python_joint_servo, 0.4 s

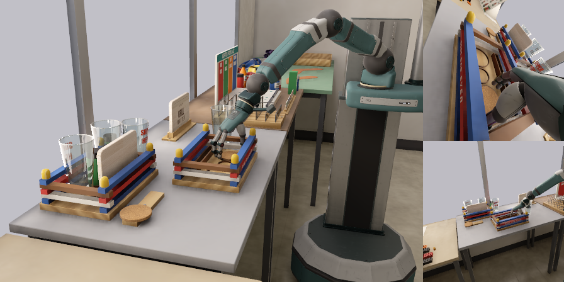R joints 42 58 70 15 -1, 606 -474 843, -1 0 -100, 75 -66 -1, 84, tips 15 -3 124, 24 96 125, 6 97 125. Torso joints 608. Base. Camera 1861 -189 1312, -91 -26 -32, -27 96 1
arm.servo_j([0.735, 1.011, 1.220, 0.270, -0.012])
arm.gripper.move(0.084)
arm.move_thumb(0.015, -0.003, 0.124)
arm.move_index(0.024, 0.096, 0.125)
arm.move_middle(0.006, 0.097, 0.125)
torso.move(0.608)
base.move(0.000, 0.000, 0.000)

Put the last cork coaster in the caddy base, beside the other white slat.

arm.servo_j([0.735, 0.910, 1.222, 0.369, -0.012])
arm.gripper.move(0.085)
arm.move_index(0.024, 0.097, 0.125)
arm.move_middle(0.006, 0.096, 0.125)
